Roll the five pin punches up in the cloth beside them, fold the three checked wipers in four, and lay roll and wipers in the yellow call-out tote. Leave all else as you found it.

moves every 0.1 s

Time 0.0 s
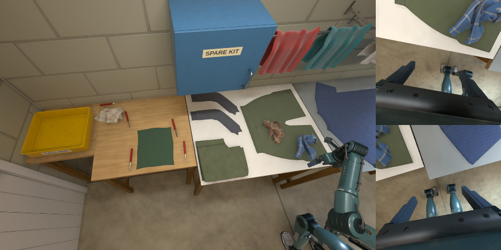C560 R771725314500600499600500510110e844680301 L679722315500600501599500510110e647678247

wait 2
B500501500
B500503500
B501504500
B501505500
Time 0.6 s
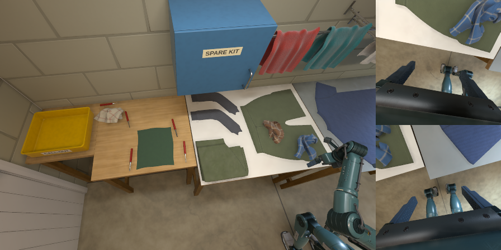C560 R770725314500600499599500510110e843680301 L678722315500600501599500510110e646678247

B501506500
B501507500
B501508500
B501509500
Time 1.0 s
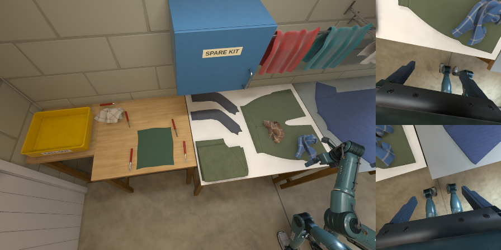C560 R767725314500600499599500510110e840680301 L675722315500600501599500510110e643678247

B501511500
B502512500
B502513499
B502514499
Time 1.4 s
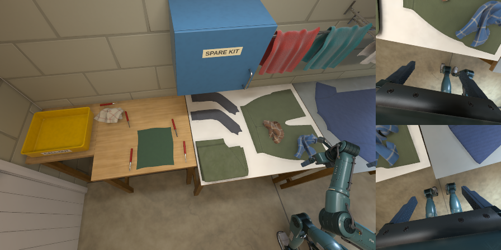C560 R762725315500600499600500510110e835680302 L670722315500600501599500510110e638678247

B502515500
B502516500
B503517500
B503518500
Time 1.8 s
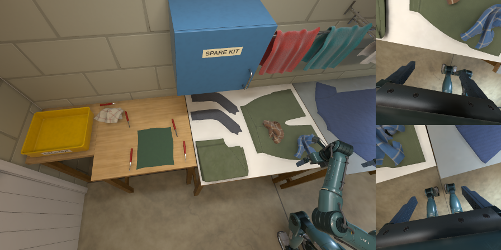C560 R755725315500600499600500510110e828680302 L663722316500600501599500510110e631678248

B503519500
B503521500
B503522500
B503523499
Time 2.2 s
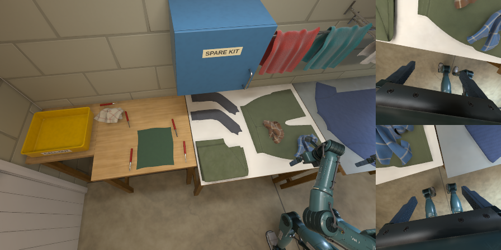C560 R746725315500600499600500510110e819680302 L654722316500600501599500510110e621678248

B503523499
B503524500
B504525500
B504526500
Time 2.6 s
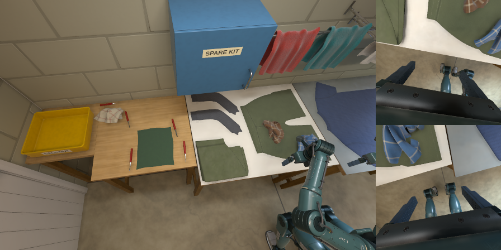C560 R735725315500600499600500510110e808680302 L643722317500600501599500510110e611678249

B504527499
B504529499
B504530500
B504530500
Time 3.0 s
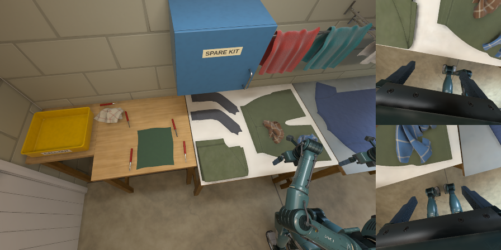C560 R724725316500600499600500510110e796680303 L633722317500600501600500510110e598678249

B504530500
B505531499
B505532499
B505533500
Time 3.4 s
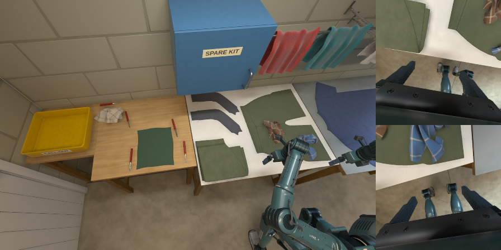C560 R709725317500600499600500509110e782680303 L617722318500600501600500510110e584678250

B504533500
B504534500
B505535499
B506536499
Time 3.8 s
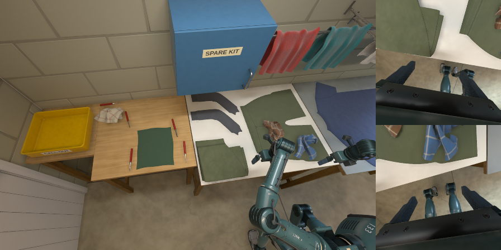C560 R694725317500600499600500509110e767680304 L602722318500600501600500510110e569678251

B505536499
B505536500
B505537500
B506538500
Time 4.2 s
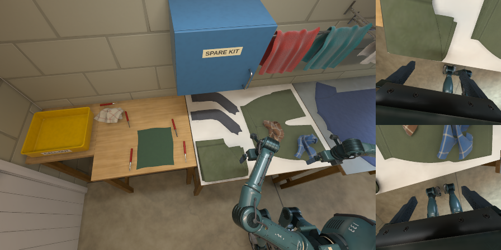C560 R678725318500600499600500509110e751680304 L586722319500600501600500509110e553678251

B506538499
B505539499
B505539499
B506539500
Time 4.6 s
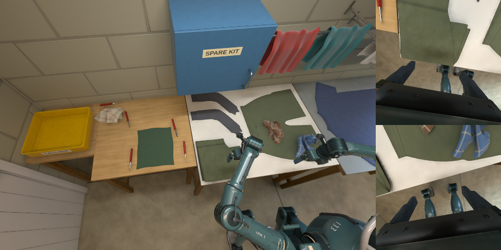C560 R663725319500600499600500509110e734680305 L571722320500600501600500509110e536678253

B506540500
B506540500
B506541499
B506541499
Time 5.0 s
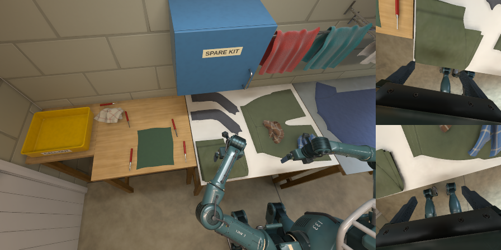C560 R643725319500600499600500509110e716680306 L551722321500600501600500509110e518678254

B505541499
B505541500
B506541500
B506541500
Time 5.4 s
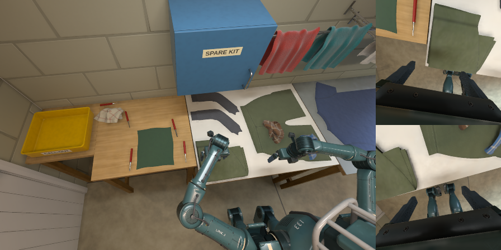C560 R627725320500600499600500509110e698680306 L536722322500600501600500509110e500678254

B506541499
B506541499
B506541499
B506541500
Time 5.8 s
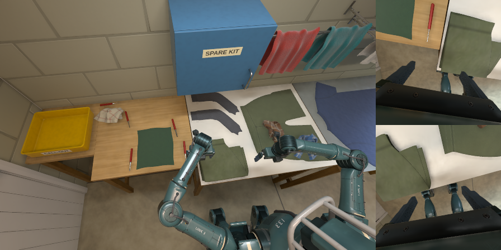C560 R607725321500600499600500508110e680680307 L515722323500600501600500509110e482678256

B506541500
B506541499
B506541499
B505541500
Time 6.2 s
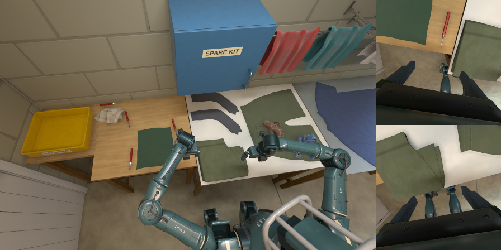C560 R589725322500600499600500508110e662680308 L497722325500600501600500509110e464678257

B505541500
B506540499
B506540499
B506540499
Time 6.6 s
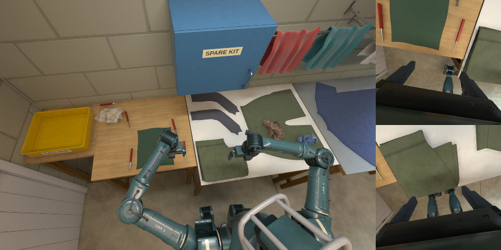C560 R571725323500600499600500508110e644680309 L479722326500600501600500508110e446678258

B506539500
B506538500
B505538499
B505538499
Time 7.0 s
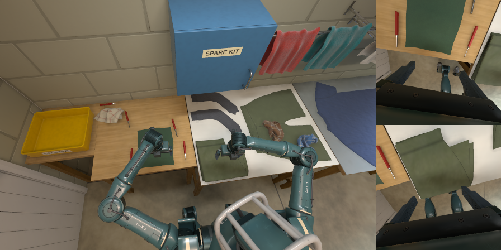C560 R554725324500600499600500508110e627680310 L462722327500600501600500508110e429678259

B505538500
B505538500
B505537499
B505536499
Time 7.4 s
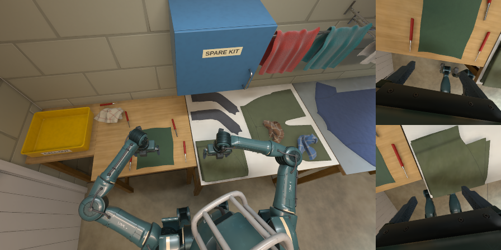C560 R538725325500600499600500508110e611680310 L446722328500600501600500508110e412678260

B505535500
B505535500
B505534500
B505533499
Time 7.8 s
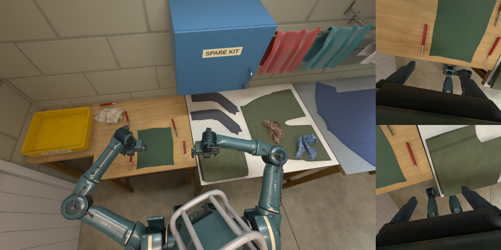C560 R522725326500600499600500508110e595680311 L430722329500600501600500508110e397678261

B505533499
B505532499
B505531500
B504530500
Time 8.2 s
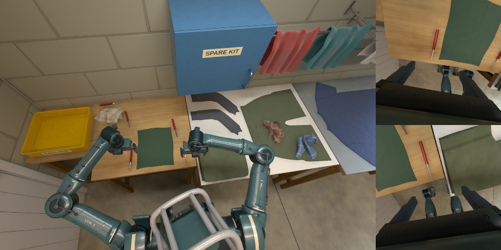C560 R508725327500600499600500508110e581680312 L416722330500600501600500508110e382678262

B504530500
B504529500
B504528499
B504527499
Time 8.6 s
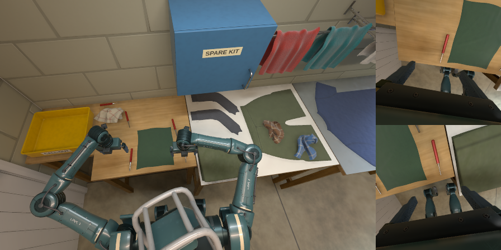C560 R497725327500600499600500508110e568680313 L405722330500600501600500508110e370678263

B504526500
B503526500
B503524500
B503523500
